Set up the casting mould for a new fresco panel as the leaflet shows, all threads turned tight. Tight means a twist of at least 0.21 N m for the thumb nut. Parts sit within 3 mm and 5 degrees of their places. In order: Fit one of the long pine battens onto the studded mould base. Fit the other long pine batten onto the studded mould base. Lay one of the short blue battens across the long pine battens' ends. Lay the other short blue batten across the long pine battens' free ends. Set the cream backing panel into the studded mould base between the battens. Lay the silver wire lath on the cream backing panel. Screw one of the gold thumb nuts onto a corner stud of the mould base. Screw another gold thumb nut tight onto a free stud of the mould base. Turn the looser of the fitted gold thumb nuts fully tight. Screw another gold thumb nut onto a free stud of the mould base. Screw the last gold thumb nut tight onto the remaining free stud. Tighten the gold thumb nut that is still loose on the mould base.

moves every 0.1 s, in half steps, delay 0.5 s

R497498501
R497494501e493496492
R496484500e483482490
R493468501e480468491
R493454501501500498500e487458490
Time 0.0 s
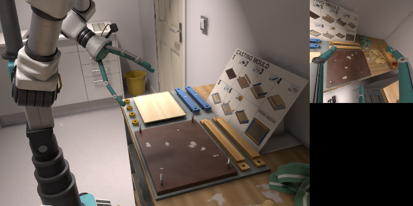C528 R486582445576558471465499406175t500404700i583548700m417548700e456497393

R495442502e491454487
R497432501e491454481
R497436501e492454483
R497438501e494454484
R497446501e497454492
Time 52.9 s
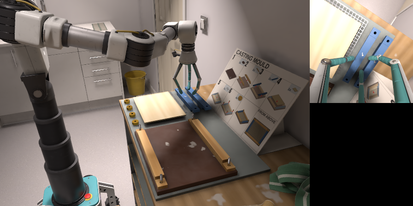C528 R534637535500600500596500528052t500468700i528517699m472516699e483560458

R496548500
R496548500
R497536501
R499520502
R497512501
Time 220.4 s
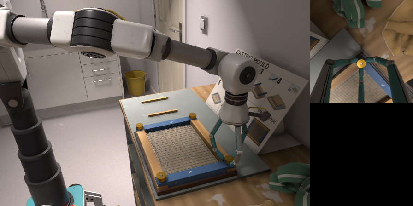C528 R552638410500600500418500443031t500478699i519510699m480511699e465534404

R495494502500354500500e498518499
R495496502500350500500
R497496503500348500500e501516507
R497496503500348500500
R495496502500348500500
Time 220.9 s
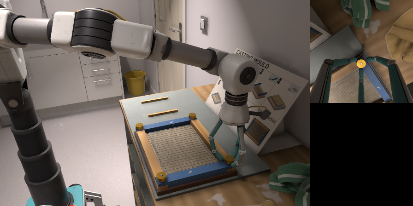C528 R553638410500600500434499425035t500476699i521512699m479512699e465534404

R495496502500348500500e502516505
R495496502500348500500
R496496500500348500500
R496496500500350500500e505516509
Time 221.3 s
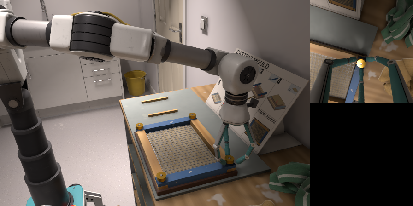C528 R553638410500600499515499401036t500476699i522512699m478512699e464536403

R494496499500350500500
R496494500500348500500
R495496502500348500500
R497496503500348500500e503514512
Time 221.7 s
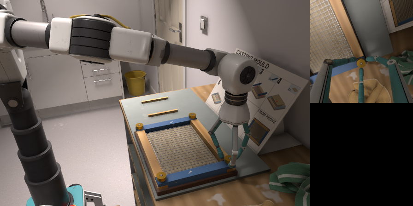C528 R553638410500600500587500450036t500476699i522512699m478512699e464537402

R495498502498348499500
R497496503498348499500
R495496502498348499500e505512509
R495496502500348500500
